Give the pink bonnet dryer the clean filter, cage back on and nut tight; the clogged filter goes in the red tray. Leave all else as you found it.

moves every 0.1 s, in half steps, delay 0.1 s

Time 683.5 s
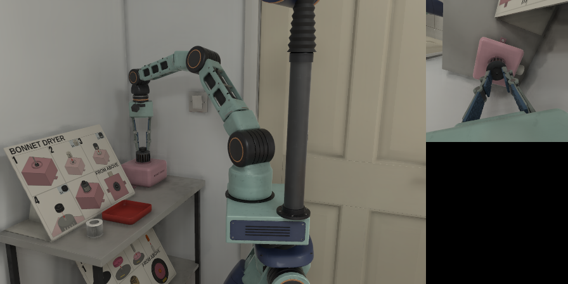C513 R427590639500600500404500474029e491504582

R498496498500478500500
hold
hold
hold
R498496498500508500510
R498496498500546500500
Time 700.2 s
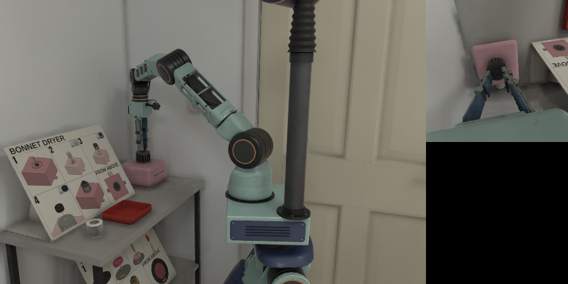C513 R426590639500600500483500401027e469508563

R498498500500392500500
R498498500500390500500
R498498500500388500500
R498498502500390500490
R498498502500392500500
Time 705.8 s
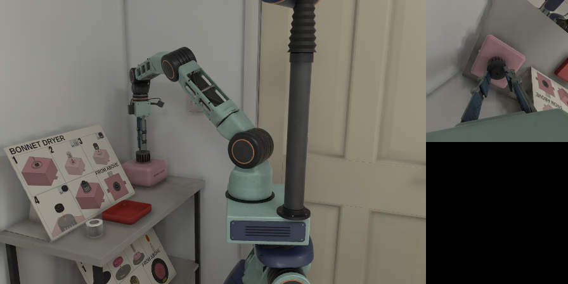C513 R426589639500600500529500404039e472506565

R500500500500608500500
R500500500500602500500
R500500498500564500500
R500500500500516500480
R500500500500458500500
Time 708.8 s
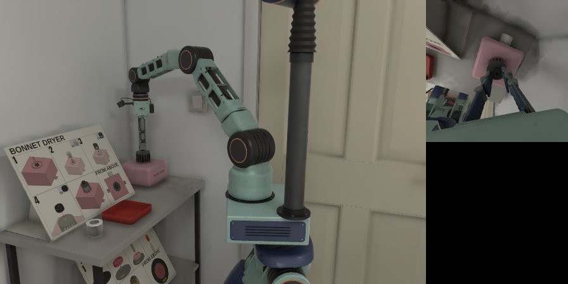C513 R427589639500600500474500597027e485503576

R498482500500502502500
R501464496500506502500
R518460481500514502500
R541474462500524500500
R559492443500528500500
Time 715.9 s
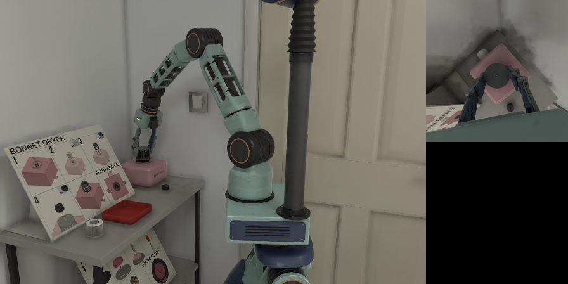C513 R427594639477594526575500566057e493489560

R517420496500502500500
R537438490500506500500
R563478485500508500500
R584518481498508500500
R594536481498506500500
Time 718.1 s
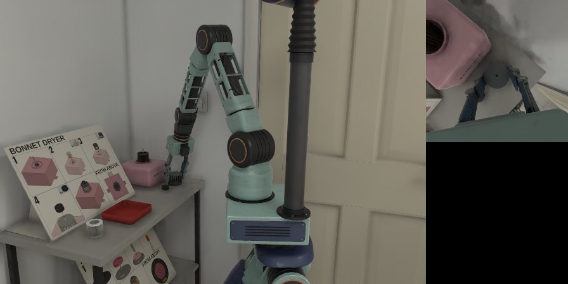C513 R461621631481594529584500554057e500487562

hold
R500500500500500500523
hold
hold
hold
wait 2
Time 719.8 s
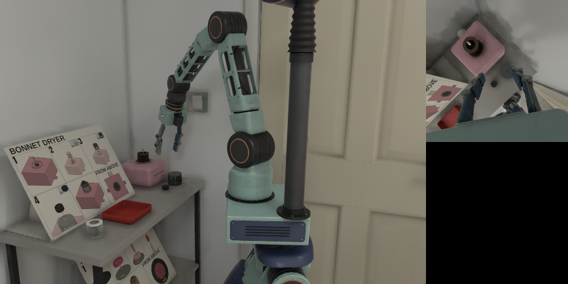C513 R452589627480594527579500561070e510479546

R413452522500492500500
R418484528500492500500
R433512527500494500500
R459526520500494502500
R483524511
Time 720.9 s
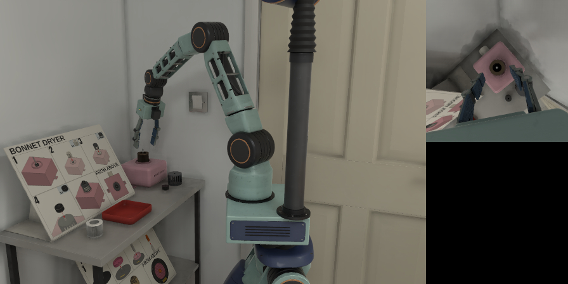C513 R430586635478594525575500567070e497485555

R494522507
R489544512
R486556516
R489552514
R492540510
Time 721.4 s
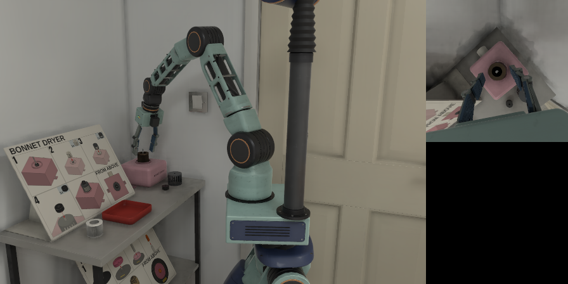C513 R428595637478594525575500567070e494488559

R494528507
R497512503
hold
hold
R500500500500500500472
hold
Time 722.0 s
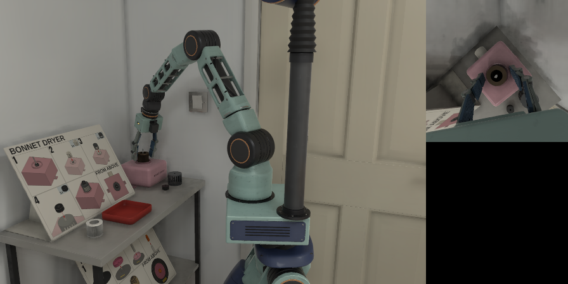C513 R427600639478594525575500567070e491491562

hold
hold
hold
hold
hold
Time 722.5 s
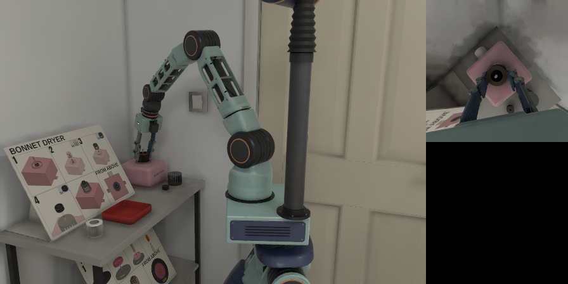C513 R427600639478594525575500567047e491491562

R500502498500500500492
hold
hold
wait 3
R500484500
R500462500
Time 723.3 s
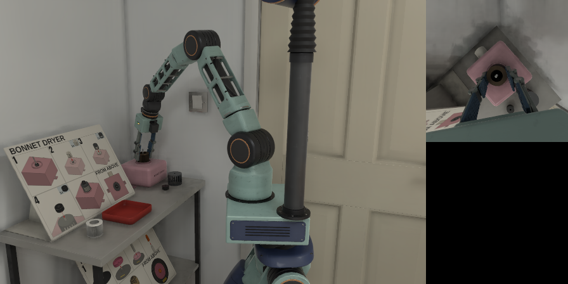C513 R427600639478594525575500567047e491491562

R500432500500498500500
R498416498500496500500
R500422482500492498500
R501440457500484500500
R501478429500482500500
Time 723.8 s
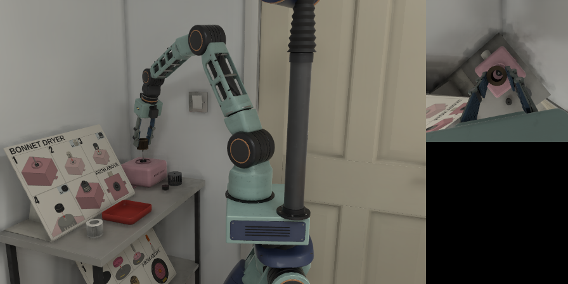C513 R427584637477594524572500569047e496486557

R503514409500484500500
R501534400500484500500
R501534398498484500500
R504530396498484500500
R504528396498484498500
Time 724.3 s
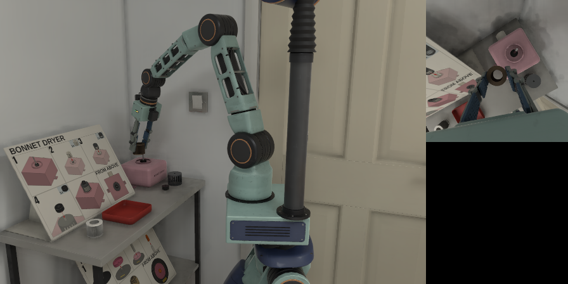C513 R427586613473594521561500580047e504480545

R502524396498484498500
R502522396498484500500
R504516396498484500500
R502512394498484500500
R502510394500484500500
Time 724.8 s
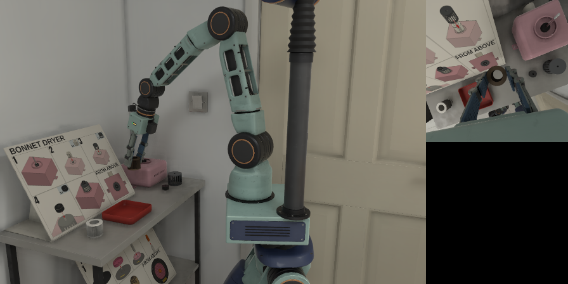C513 R428592585471594516548500588047e511477536

R502510394500482500500
R502514396498482500500
R503526400498482500500
R502550425498482500500
R501564449498482500500
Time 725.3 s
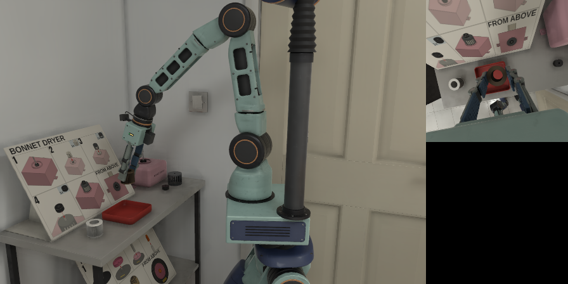C513 R429596557469594512534499594047e517475529

R499558475498488500500
R500540492500492500500
R502520498
hold
hold
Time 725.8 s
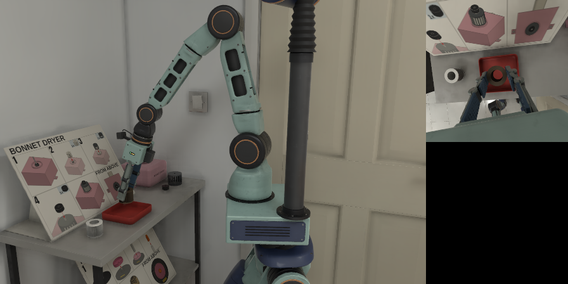C513 R429609550468594508524500597047e509477532

hold
R504520501
R508542500
R509548498
R509538498
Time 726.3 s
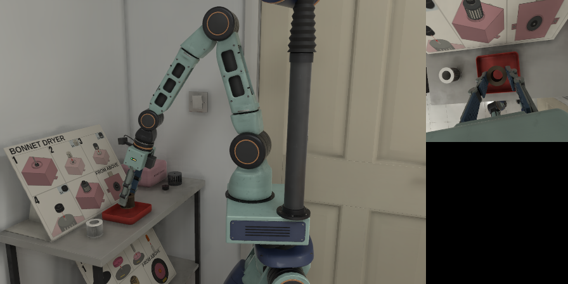C513 R430614550468594508524500597047e506478533

R504528501
R502524500
hold
R502504500
hold
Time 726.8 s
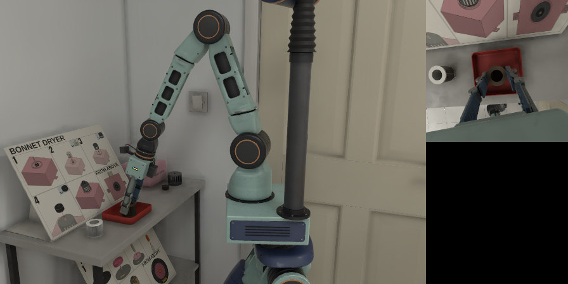C513 R431620550468594508524500597047e499480534

hold
R500502500500500500517
hold
hold
hold
R500494500
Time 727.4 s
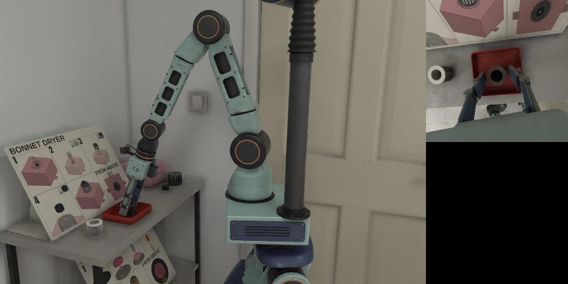C513 R431621550468594508524500597064e499480534

R509472498500496500500
R516446493500492500506
R514426481500486500500
R502426464500482500500
R470458440500482500500
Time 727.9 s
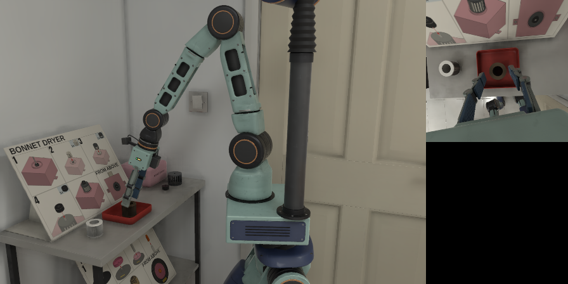C513 R433610548467594507518500598064e511476532

R441490420498482500500
R442498406498484500500
R460486401500484500500
R471494406500482502500
R470516420498482502500
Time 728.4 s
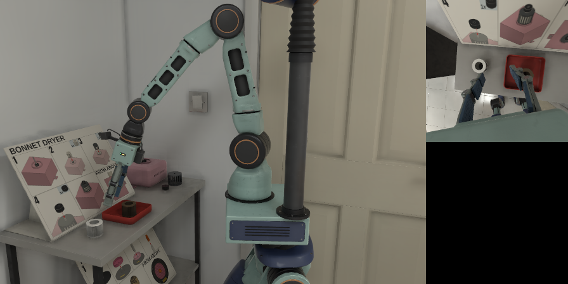C513 R423603527467594502502499600070e510477529

R475530454498486502500
R484530480498490502500
R493520496
R498510500
R500502500500500500500
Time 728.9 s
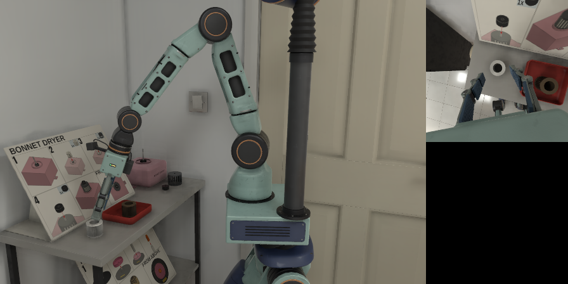C513 R417609516466594497491500600070e500479529

hold
hold
hold
R494520501e478508508
R485538501
R481546502
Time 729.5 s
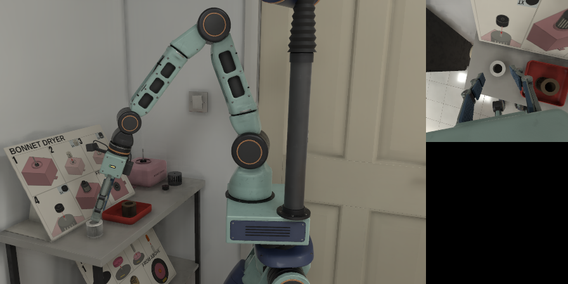C513 R417611516466594497491500600070e498480529

R484542501
R488532499
R492522500
R496512501
hold
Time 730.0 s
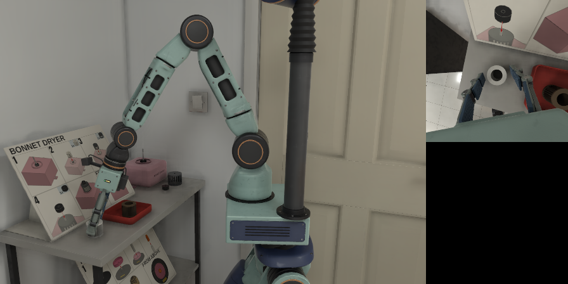C513 R413621516466594497491500600070e488484529

hold
R500498500500500500472
hold
R500500500
hold
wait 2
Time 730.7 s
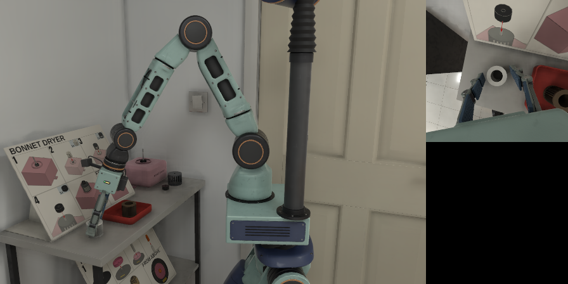C513 R412621516466594497491500600070e487484528

hold
hold
hold
hold
R500500500500500500492
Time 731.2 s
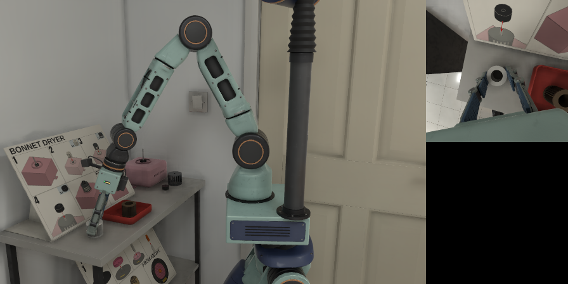C513 R412621516466594497491500600047e487484528

hold
hold
hold
hold
R500472502500506500500
R501442506500512500500
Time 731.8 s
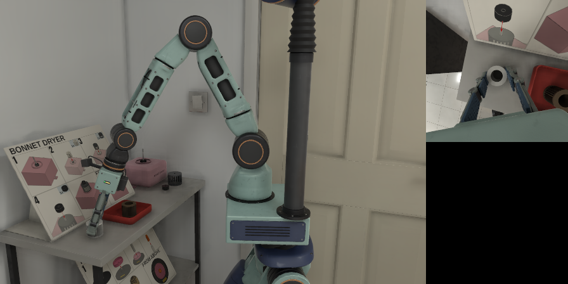C513 R413621516466594497492500600047e487484528

R505420524500516500500
R504414546500520500500
R507424571500522500500
R509442592500522498500
R510458604500522498500
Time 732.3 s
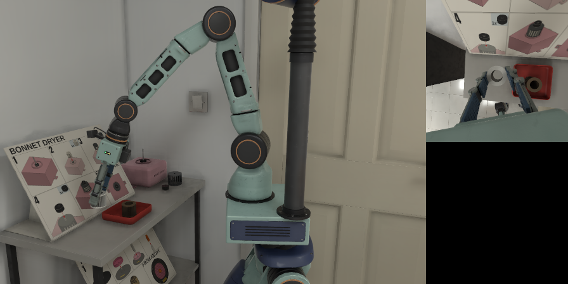C513 R414600528466594503509500600047e503478529

R512466607500522500500
R511466609502520500500
R511464609502520500500
R512468607502520498500
R513470609502522500500
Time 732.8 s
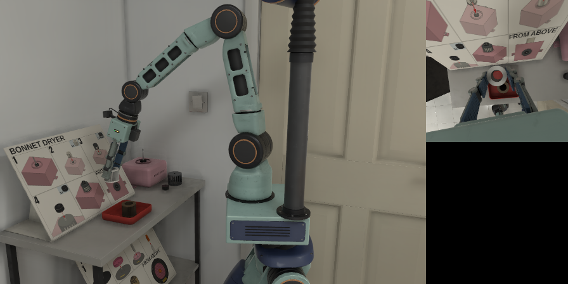C513 R417591557467594509528501596047e511476532

R513472609500520500500
R511474609500520500500
R511478609502520498500
R511480611502520498500
R513482611502520500500
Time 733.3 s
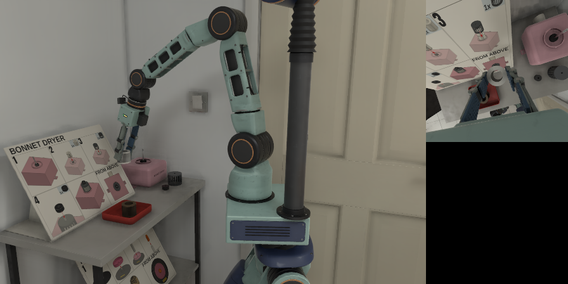C513 R421583586470594515545500589047e510477537

R513486611502522500500
R513488611502522500500
R511488611502520500500
R513486611502520500500
R513488611502520500500
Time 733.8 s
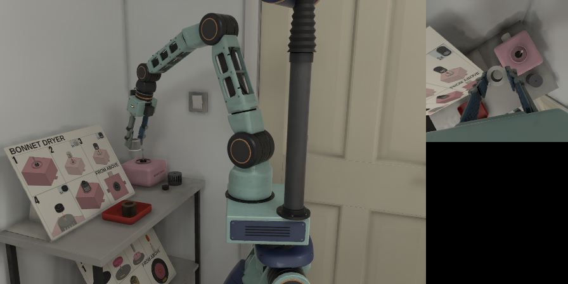C513 R424580617474594521562500579047e504480546

R511496601502520500500
R510506588502520500500e480522547
R506518557502516502500e487518534
R503526525502510502500
R501518504
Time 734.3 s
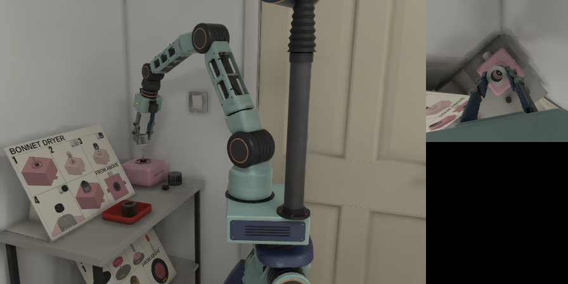C513 R427581639477594525574500567047e498486558

R500508500
R500502500
hold
hold
R498516500
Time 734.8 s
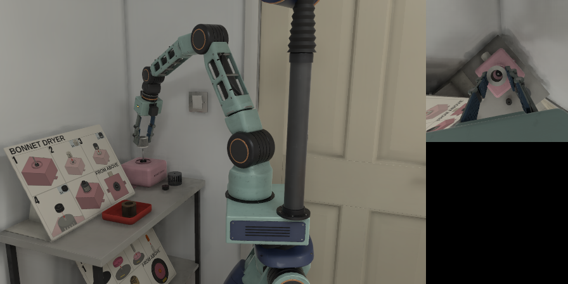C513 R427583639477594526575500567047e497487558

R498534500498500500500
R500550500
R500554500
R500548500
R500538500
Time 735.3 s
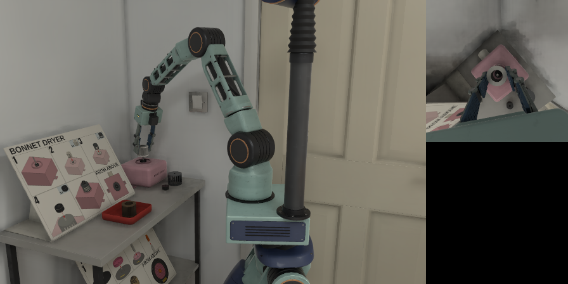C513 R427594639477594525575500567047e495489561

R500530500
R500524500
R500514500
hold
hold
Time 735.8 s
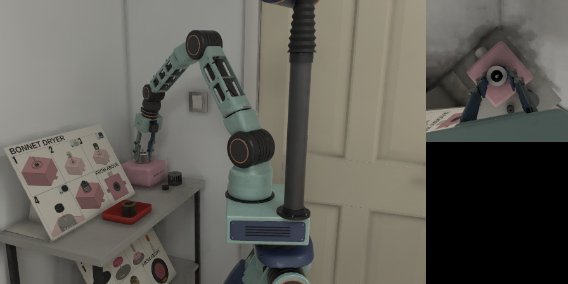C513 R427600639477594525575500567047e493491563

R502502500500500500523
hold
R500500500
hold
hold
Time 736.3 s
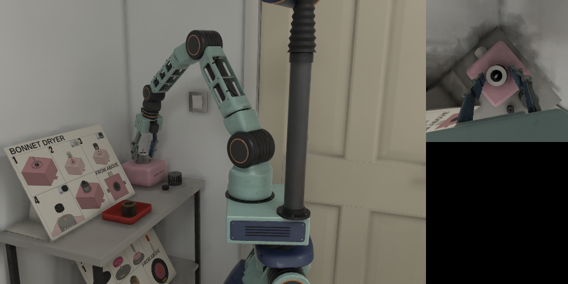C513 R427600639477594525575500567070e493491563

hold
R503488497500502500500
R508468491
R518444483500504500510
R529428478500506500500
R549442474500508500500
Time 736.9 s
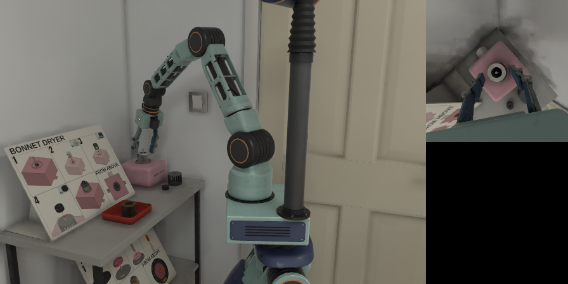C513 R429594637478594525576500565070e495488559

R572484470500508500500
R586520469500508500500
R590534472500506500500
R587540474500506498500
R585544477498508498500
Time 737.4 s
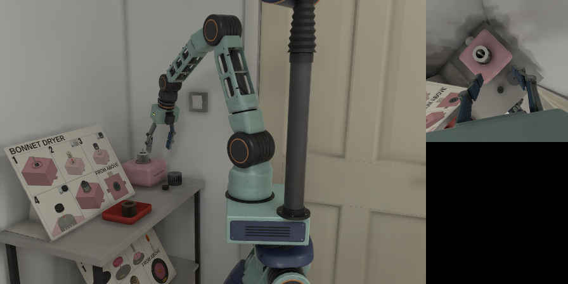C513 R448590629478594528580501560080e508480549

R571554484498508498500
R548564496500508500500
R524562503500506500500
R507546506498504498500
R499524506
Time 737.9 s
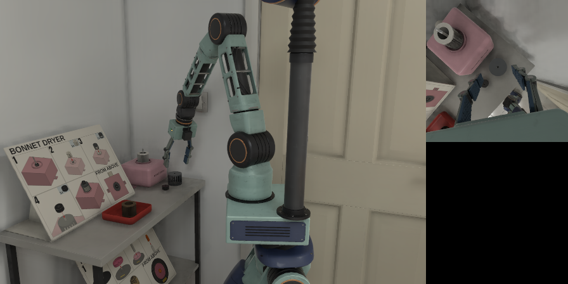C513 R463605626480594529584500555080e510480550

R497510503
hold
R500500500
hold
hold
R497520505
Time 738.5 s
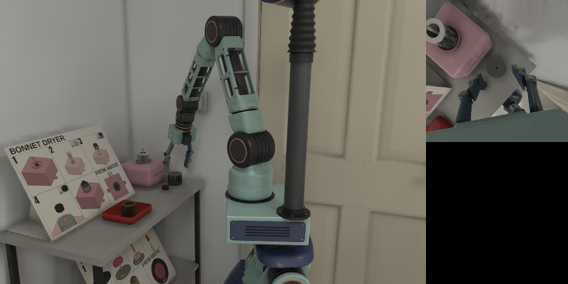C513 R463609627482594529584500554080e508481552

R493538513
R490546516
R489540514
R492532509
R497524505
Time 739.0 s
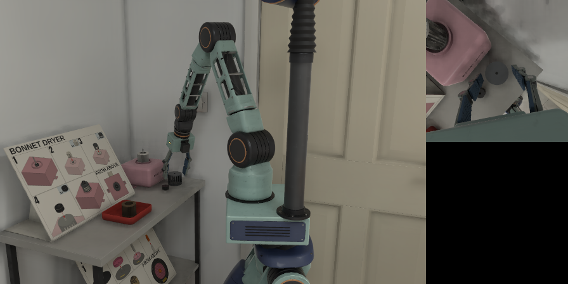C513 R461618630482594529584500554080e503485559

R499512504
hold
hold
R500500500500500500472
hold
hold
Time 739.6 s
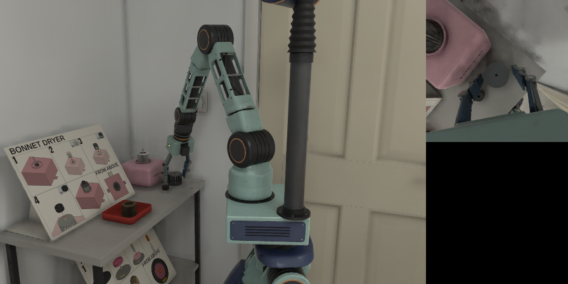C513 R461620631482594529584500554077e501487562

hold
hold
hold
hold
hold
R500474500500498500490
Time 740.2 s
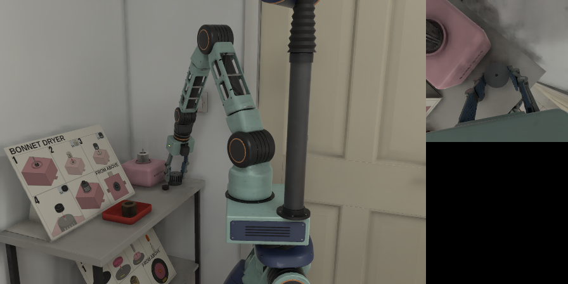C513 R461621631482594529584500554058e501487562

R500444500
R500416500500496500500
R496400501500494500500
R487396503500492500500
R470400506500492500500
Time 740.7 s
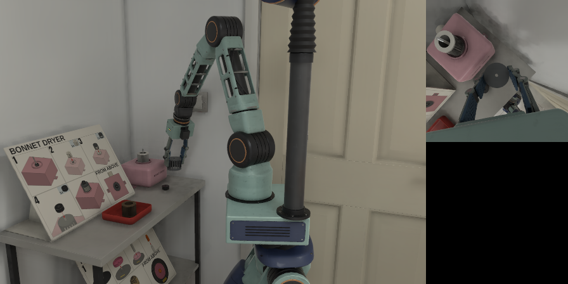C513 R460601631480594528582500557057e508481553

R447416511500492500500
R424434519500492500500
R409450522500492500500
R403462522500494500500
R405474523500494502500
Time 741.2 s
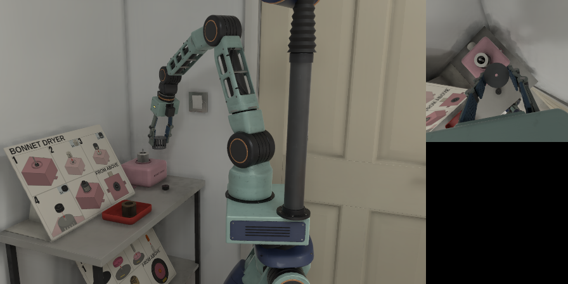C513 R442582635479594526578500563057e507481551

R418486519502494502500
R446504513502494502500
R474520505
R494518501502498502500
R500508500
